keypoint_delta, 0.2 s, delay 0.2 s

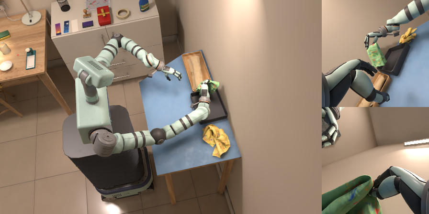R 150 1418 1030, 34 36 87, -8 -91 41, 0, tips 12 29 106, 17 43 106, 3 41 106. L -44 1484 1112, 33 94 -8, -91 34 23, 58, tips 13 -4 104, 18 -74 105, 3 -74 105. Base. Camera 1616, -7 85 52, 100 9 0

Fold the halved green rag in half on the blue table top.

R495508526499490506499490504t501515495i499491497m501494497 L500500500504498499496501501t499500500i500500500m500500500 B500500500
